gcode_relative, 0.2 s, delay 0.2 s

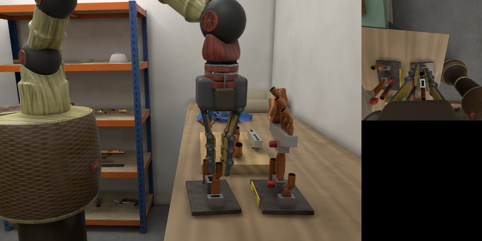R 658 -342 124, -2 7 -100, -97 -25 0, 13. Camera 691 -920 345, -18 96 -22, 98 18 -2

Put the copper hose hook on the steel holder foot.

G91 G1 X0.4 Y-0.7 Z-3.6 A0.0 B0.0 C0.0 S0.0
